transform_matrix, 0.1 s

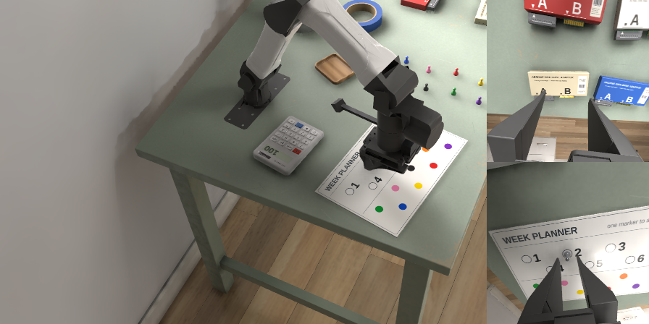R 400 -352 27, 2 0 -100, 0 100 0, 30. L 400 294 115, -4 1 -100, 0 100 1, 75. Camera 771 -1093 1087, -45 44 -78, 80 58 -13
right matrix: -1.000 0.000 0.021 0.400 0.000 1.000 0.003 -0.352 -0.021 0.003 -1.000 0.027; gripper: 0.030
left matrix: -0.999 -0.003 -0.041 0.400 -0.004 1.000 0.010 0.294 0.041 0.010 -0.999 0.115; gripper: 0.075

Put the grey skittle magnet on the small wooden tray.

right gripper: 0.003
